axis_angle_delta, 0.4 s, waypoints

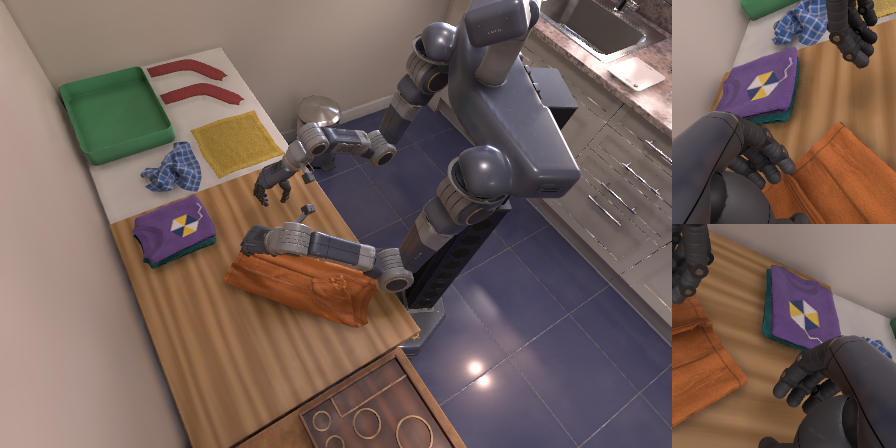R 500 -13 949, -2 10 -99, 99 13 -1, 34, tips 14 22 124, 21 71 125, 4 72 125, -13 72 122, -27 74 109. L 521 149 948, -6 -8 -99, -83 56 0, 34, tips 15 -22 124, 21 -71 126, 4 -71 125, -13 -72 121, -28 -73 109. Base. Camera 466 710 1945, -12 -54 -84, -99 7 10

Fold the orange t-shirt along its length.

right position: 2.3 7.3 -1.7; rotation: 0.90 -0.12 -0.42 2.3; gripper: 3.4; thumb: 0.0 0.1 0.0; index: 0.0 0.0 0.0; middle: 0.0 0.0 0.0; ring: 0.0 0.0 0.0; little: 0.0 0.0 0.0
left position: 5.5 4.2 -1.5; rotation: -0.28 0.17 -0.94 6.2; gripper: 3.4; thumb: 0.0 0.0 0.0; index: 0.0 0.0 0.0; middle: 0.0 0.0 0.0; ring: 0.0 0.0 0.0; little: 0.0 0.0 0.0
base: 0.0 0.0 0.0
